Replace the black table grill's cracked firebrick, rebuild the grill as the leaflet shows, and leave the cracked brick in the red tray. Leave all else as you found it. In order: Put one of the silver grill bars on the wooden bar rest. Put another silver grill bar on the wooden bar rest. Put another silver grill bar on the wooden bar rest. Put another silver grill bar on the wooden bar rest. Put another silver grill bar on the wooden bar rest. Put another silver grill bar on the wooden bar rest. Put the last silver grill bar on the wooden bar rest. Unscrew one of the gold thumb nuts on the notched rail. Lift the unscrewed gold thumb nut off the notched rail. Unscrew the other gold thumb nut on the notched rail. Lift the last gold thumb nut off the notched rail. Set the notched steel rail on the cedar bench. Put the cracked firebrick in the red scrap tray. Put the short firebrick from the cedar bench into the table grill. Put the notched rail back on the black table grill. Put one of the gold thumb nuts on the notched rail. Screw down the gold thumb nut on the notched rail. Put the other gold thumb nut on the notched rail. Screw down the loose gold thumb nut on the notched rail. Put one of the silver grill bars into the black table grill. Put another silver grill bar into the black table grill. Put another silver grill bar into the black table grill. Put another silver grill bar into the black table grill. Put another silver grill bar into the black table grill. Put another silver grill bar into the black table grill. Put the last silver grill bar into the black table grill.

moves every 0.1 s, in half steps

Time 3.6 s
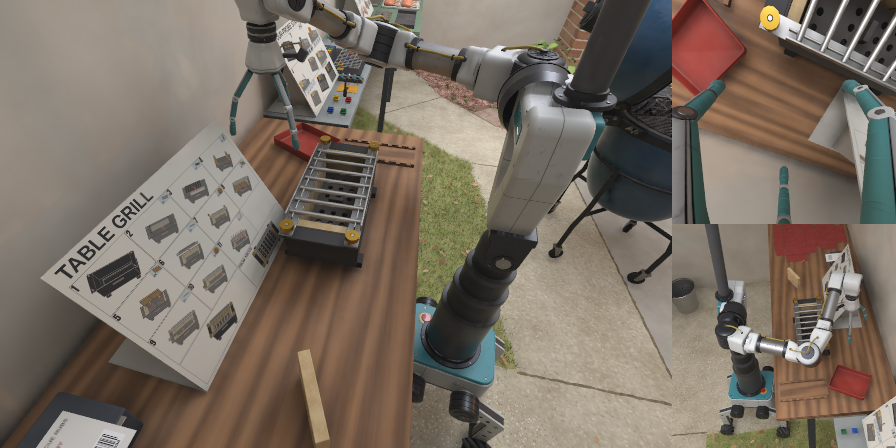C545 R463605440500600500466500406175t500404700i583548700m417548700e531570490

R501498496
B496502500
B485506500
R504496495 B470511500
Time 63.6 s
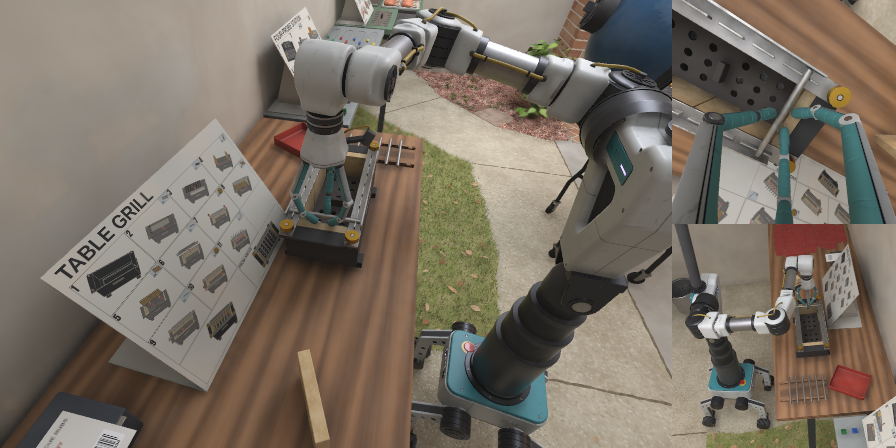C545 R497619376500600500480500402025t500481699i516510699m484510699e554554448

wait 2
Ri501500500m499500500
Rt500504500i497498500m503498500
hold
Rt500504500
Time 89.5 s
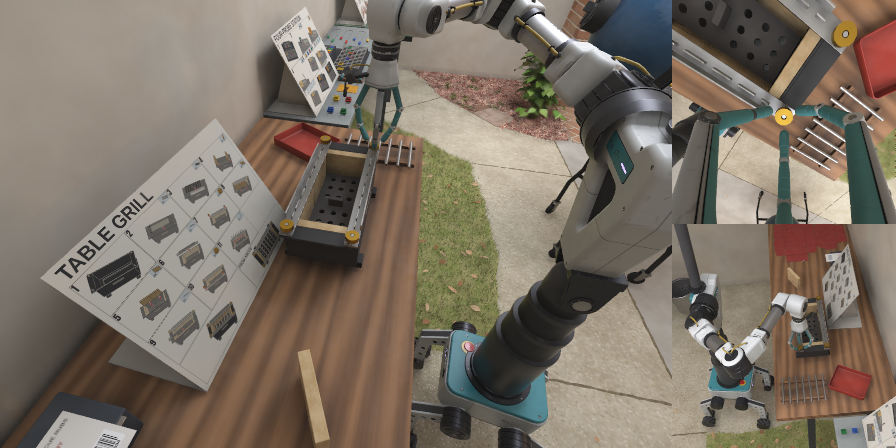C545 R528614444500600499522501597037t500475700i522513700m479513700e605544494

R501520496500566500500
R503516497500532500500
hold
hold
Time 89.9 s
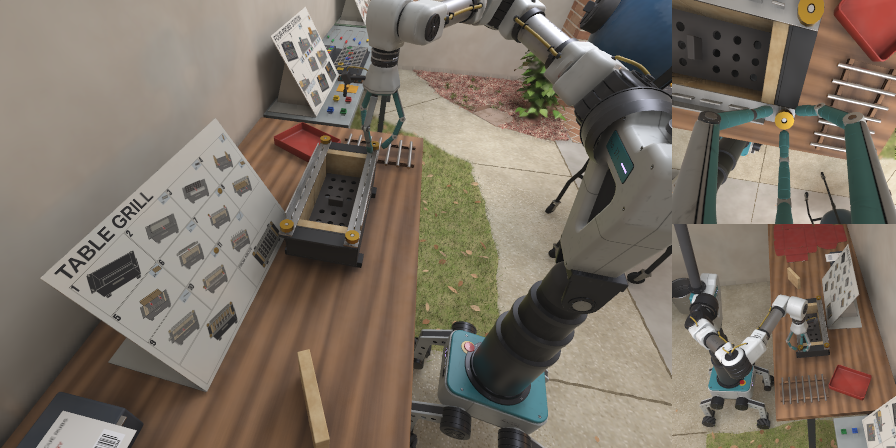C545 R528617444500600499550501587037t500475700i522513700m479513700e605545494

hold
hold
R501496498502498501500t500506500i495497500m504497500
R501496498502496501500
R501496498500492500500t500506500i495497500m505497500
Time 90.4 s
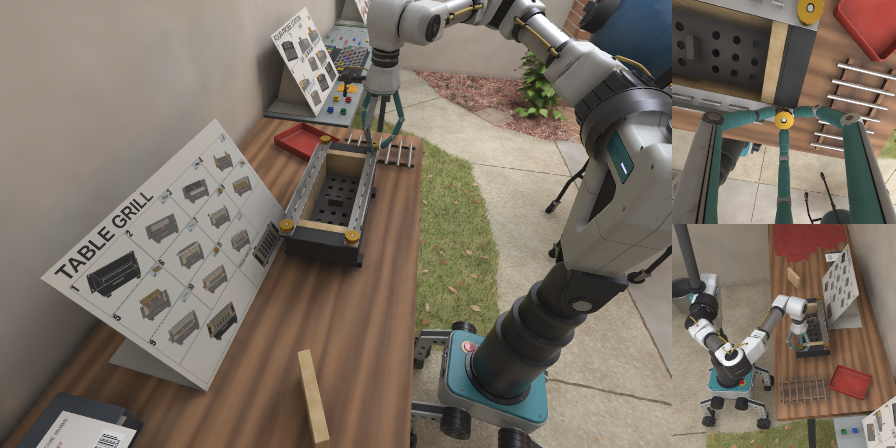C545 R528617444500600500549500587031t500479700i519511700m481511700e605545494

R501498496500488500500t500506500i495497500m505497500
R501498496500480500500t500506500i495497500m505497500
R501498496500468500500t500505498i494496498m506497498
R501498498500430500500t500515494i481488492m519489492
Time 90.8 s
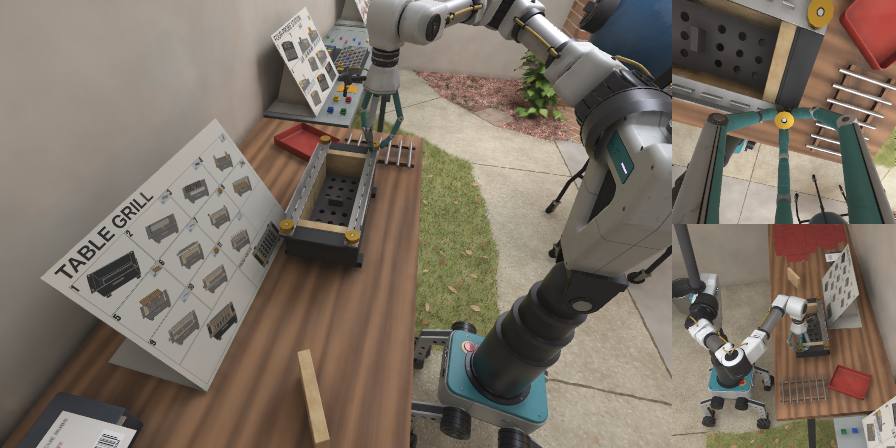C545 R528616444500600500539500592023t500483700i515510701m484509700e605545494

R501498498500392500500t500525489i469481484m531483484e502514505
R501498498500366500500t500520492i475484488m527486488
R501496498500354500500t500519493i477484489m526489489
R501496498500350500500t500520493i475482488m528489489e501516504
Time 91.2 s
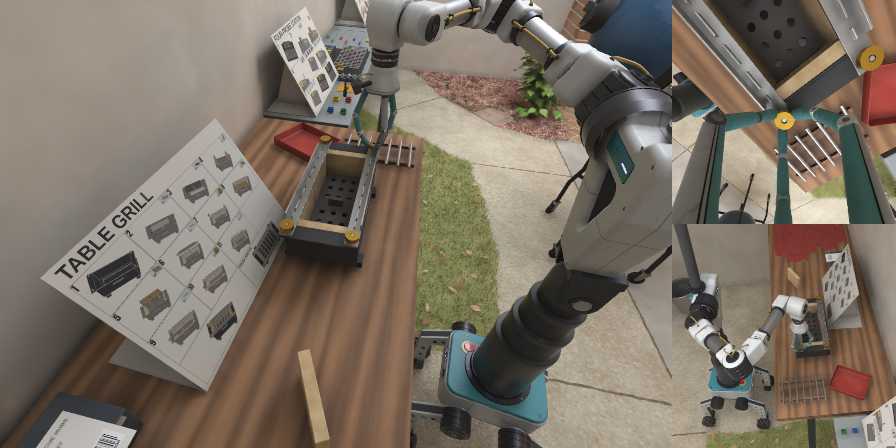C545 R528617444500600500472501596020t500484699i514510699m484507699e605548495

R501496498500350500500t500523492i472480486m531487487
R501496498499350502500t500525490i469479483m534485484
R501496498499350502500t500526489i467478482m535484483e499516504
R501496496500350500500
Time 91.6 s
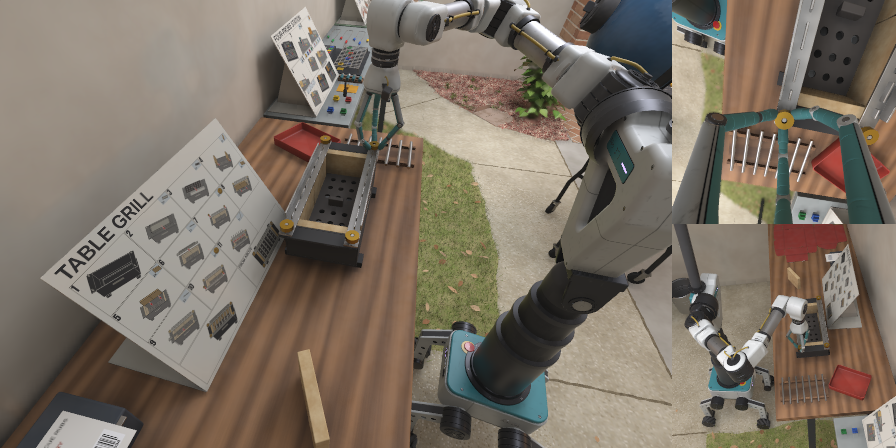C545 R528617444500600499413500549020t500484699i514509699m485507699e604551495

R499496496500350500500t500526490m535485484
R499496496500348500500e500516506
R499496496500348500500
R501496496500350500500
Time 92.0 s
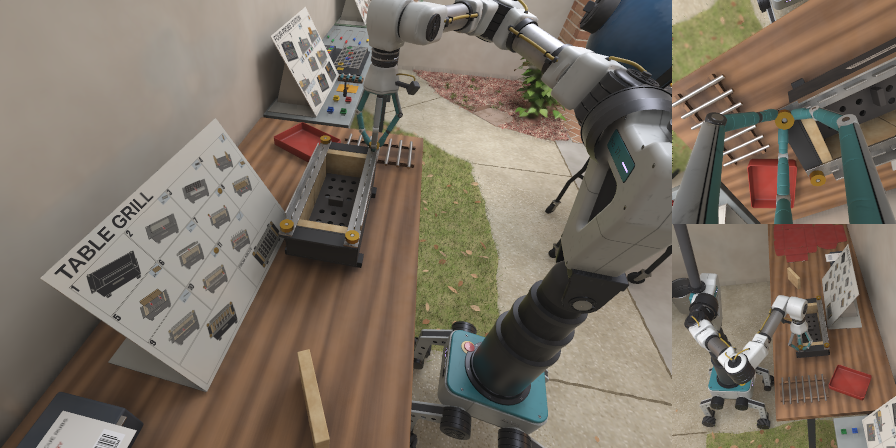C545 R528617445500600499411500454020t500484698i514509699m485507699e604553496

R501496496500350500500e497516501
R501496496500350500500i468477482m536486483
R501496496500348500500e501510503
R502496494500348500500
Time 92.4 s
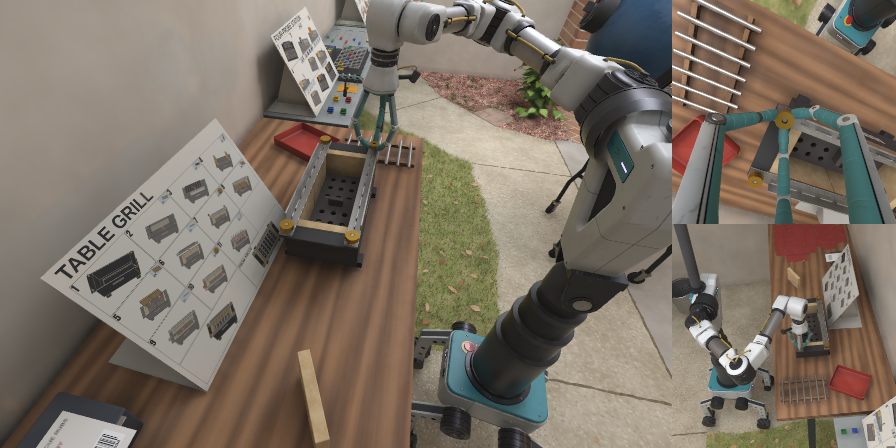C545 R528617445500600499479499402020t500485698i515509699m486508699e603555496

R502496494500350500500
R504496495500350500500
R504496495499350502500e503514503
R503496497499348502500
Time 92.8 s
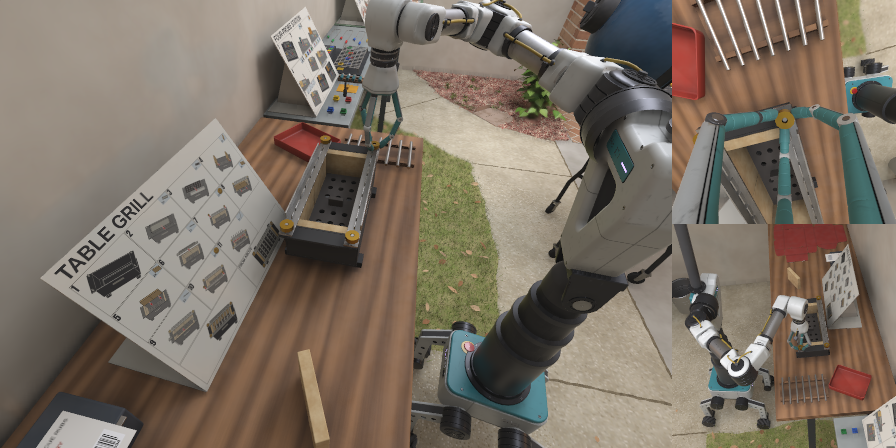C545 R528617444500600499562499422020t500485698i516508699m487509699e602558496

R505496498499348502500
R505496498502350501500i465479482m533484484e503512503
R503496499502350501500
R503496499502350501500
